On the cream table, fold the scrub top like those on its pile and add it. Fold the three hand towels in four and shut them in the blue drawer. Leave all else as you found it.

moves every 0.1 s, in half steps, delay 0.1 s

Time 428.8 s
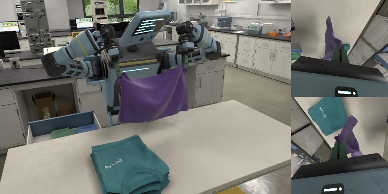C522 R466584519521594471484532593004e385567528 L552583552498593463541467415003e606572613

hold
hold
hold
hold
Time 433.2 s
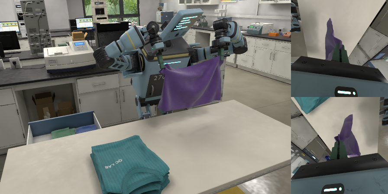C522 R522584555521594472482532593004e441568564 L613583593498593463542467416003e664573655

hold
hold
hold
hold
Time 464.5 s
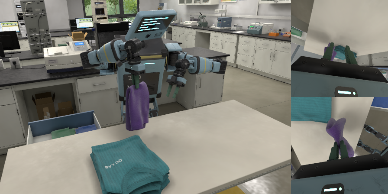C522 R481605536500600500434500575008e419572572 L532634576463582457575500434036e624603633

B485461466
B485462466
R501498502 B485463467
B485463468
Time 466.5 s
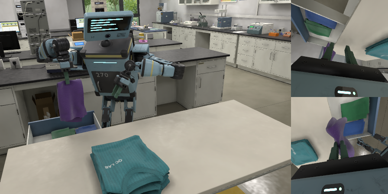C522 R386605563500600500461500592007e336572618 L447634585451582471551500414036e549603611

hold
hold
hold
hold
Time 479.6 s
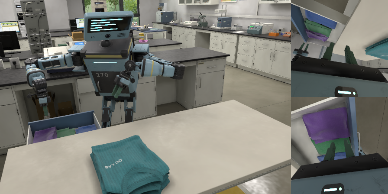C522 R325673606500600500464500593028e287601672 L447634585451582471551500414036e549603611

R494502516497500499492
R481508543492500497500
R470512562490500496492
R467510568487500495492
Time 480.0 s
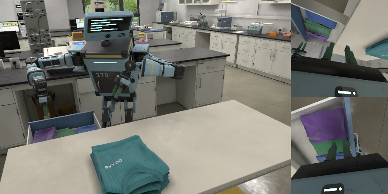C522 R322674612502600496464504593016e285601678 L447634585451582471551500414036e549603611

R472518563485500495493
R477532553485504495495
R480540545484506494497
R482544544482508492497
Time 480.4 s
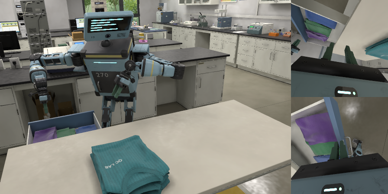C522 R317680625505599485466516593001e284598698 L447634585451582471551500414036e549603611

R486546534482506494500
R494550516482506494500
R496552502482506494500
R499554498482504494500
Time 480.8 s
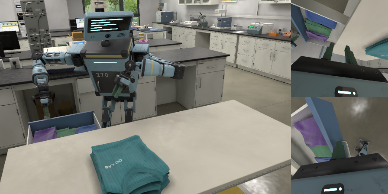C522 R314690631509595471471530591000e286596708 L447634585451582471551500414036e549603611

R501546497485502495500
R504536494490502496500
R505528491492502497500
R504526490493500499500
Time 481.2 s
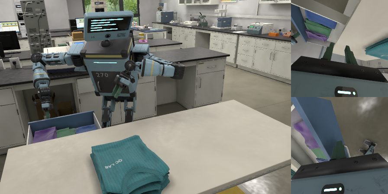C522 R315699630511592462474540588000e285598705 L447634585451582471551500414036e549603611

R503520492
R500508496497500499500
hold
R500500500
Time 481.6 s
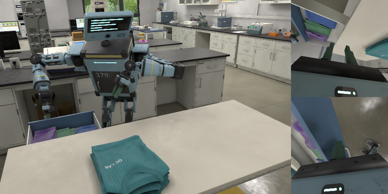C522 R315703629512591459475542587000e285600702 L447634585451582471551500414036e549603611

hold
hold
R503500492
R508500482497500499500
R508500477495500498500
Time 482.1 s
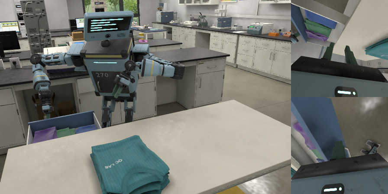C522 R316703628512591459475542587000e285600702 L447634585451582471551500414036e549603611

R510500476495500498500
R513498469493502499500
R517498458490504498500
R519498453490504498500
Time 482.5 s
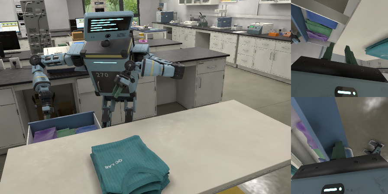C522 R318703623513589456476546585000e285602699 L447634585451582471551500414036e549603611

R519498451490504498500
R520498449490504496500
R521498446488504496500e503514460
R520496444488504496500
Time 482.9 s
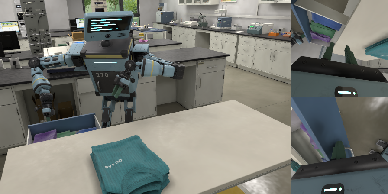C522 R322703614513585450479552583000e285605692 L447634585451582471551500414036e549603611

R520496444488506498500
R520496444488506498500
R520496444488504496500
R519498442488504496500
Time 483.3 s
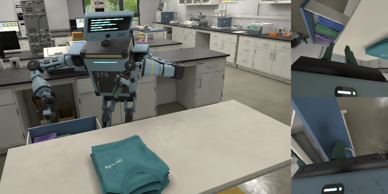C522 R326703602512581442483559579000e286609684 L447634585451582471551500414036e549603611

R521498441486504497500
R520498440484504498500
R519498440486504497500
R519498440486506497500
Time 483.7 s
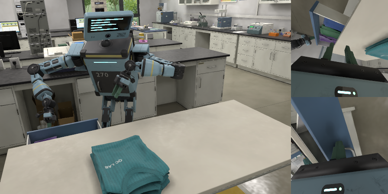C522 R331703590512575434486567573000e288615677 L447634585451582471551500414036e549603611

R519500440486506497500
R519500442486504497500
R519500442485504500500
R519500442485504500500
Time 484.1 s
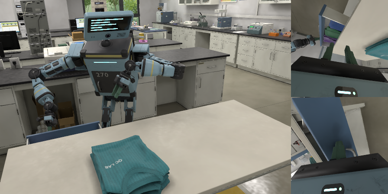C522 R336703578512567427490574567000e292622670 L447634585451582471551500414036e549603611

R519500440486504497500e523530467
R517500443488504496500
R516500446488504498500
R517500447487502499500
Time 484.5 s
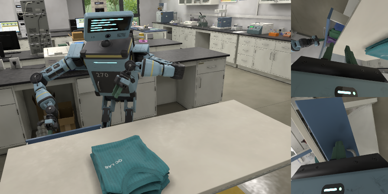C522 R340703566511559420493581559000e296629664 L447634585451582471551500414036e549604611

R518500449487502499500
R518500449488502498500
R516500450488502498500
R514500455489502500500
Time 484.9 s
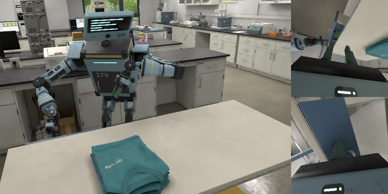C522 R344703557510552415494585552000e303636659 L447634585451582471551500414036e549603611

R510500466492502501500
R507502471494500500500
R508502473495500498500
R509502470495502498500
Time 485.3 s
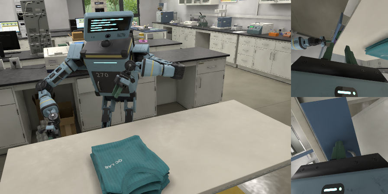C522 R347703548510546412494589545000e308641656 L447634585451582471551500414036e549603611

R508502473496502500500
R504502483
R501502493498500501500
R499502498
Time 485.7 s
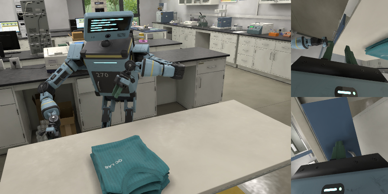C522 R349703543510543410495590543000e312644653 L447634585451582471551500414036e549603611

hold
R499502498
R502502490
R507502480498500501500
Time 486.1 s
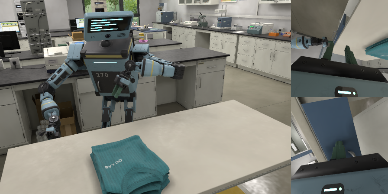C522 R349703543510542410495591542000e312645653 L447634585451582471551500414036e549603611

R509502475
R507502475
R505502481499500498500
R503502486
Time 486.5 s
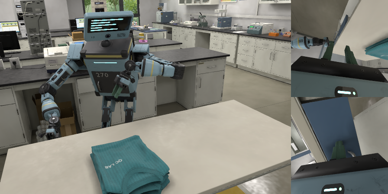C522 R351703538510541409495591541000e315646650 L447634585451582471551500414036e549603611

R502502488500502500500
R502502488
R502502488
R502502490
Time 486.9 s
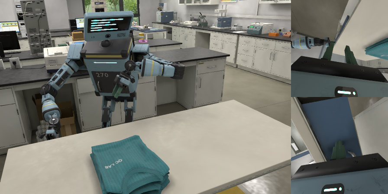C522 R352703536511541409496591540000e317646649 L447634585451582471551500414036e549603611

R501502493
hold
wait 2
R498502496
R501502493
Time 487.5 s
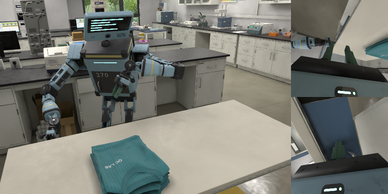C522 R353703535510541409496591540000e318646648 L447634585451582471551500414036e549603611

R501502491
R501502491
hold
hold
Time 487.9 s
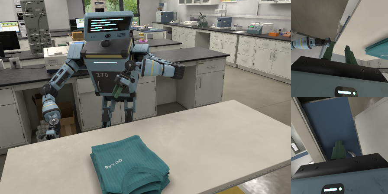C522 R353703534510541409496591540000e319646647 L447634585451582471551500414036e549603611

hold
R488500524
R475498556503500501500e454486541
R469500576e443480552
R473494570e452484550
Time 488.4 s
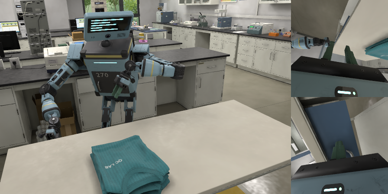C522 R350703539510541410495591541000e314645651 L447634585451582471551500414036e549603611

R484500546502500499500e473492533
Re492496512
hold
hold
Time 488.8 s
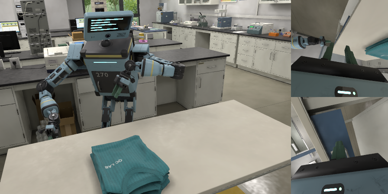C522 R346702549510542410496591542000e308643658 L447634585451582471551500414036e549603611

hold
hold
R497480525505500502540 L500496504500500500540
R493462551510500502540 L500494511500500500540
R487456564512500502540 L499492513500500500540
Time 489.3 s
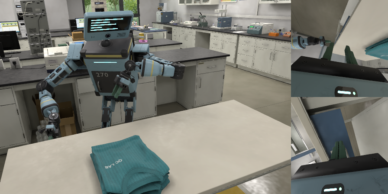C522 R347701551510544411495590543008e306641659 L447634585451582471551500414043e549603611

R490458565513500501540 L499492513500500500540
R491456562513500501540 L498492512500500500538
R490454560513498501540 L500492511
R497448555513498501540 L499490513
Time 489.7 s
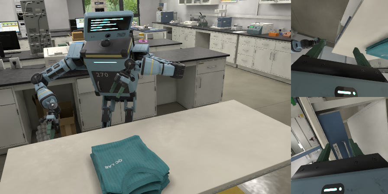C522 R344691565509552415494586551065e296629666 L447632588451582471551500414101e549602611

R503440549513500501530 L500490515
R506438545514500503500 L500490515
R506438545514500503500 L502488514
R508438546513500501500 L500488515
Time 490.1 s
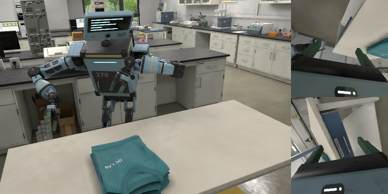C522 R344679576509560421493580560110e290618672 L447630591451582471551500414110e549601611

R508436546513500501500 L500488515
R506436545514500503500 L500490511
R504442542513500501500 L499494507
R504464526509500501500
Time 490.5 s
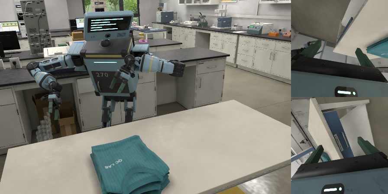C522 R346665586508568427493573568110e287609677 L447628594451582471551500414110e549600610

L500498500
hold
hold
hold
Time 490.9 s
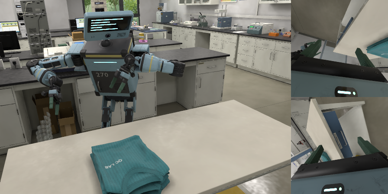C522 R346661589508571430492571570110e286606679 L447627595451582471551500414110e549600610

hold
hold
hold
hold
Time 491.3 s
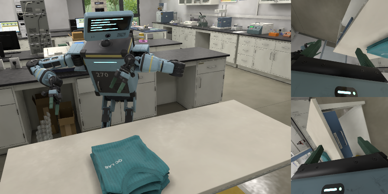C522 R346661589508571430492571570110e286606679 L447627595451582471551500414110e549600610

hold
hold
hold
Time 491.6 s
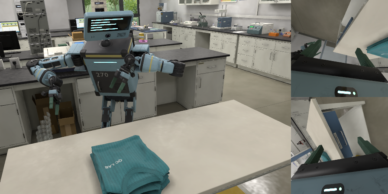C522 R346661589508571430492571570110e286606679 L447627595451582471551500414110e549600610

hold
hold
hold
hold
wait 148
done
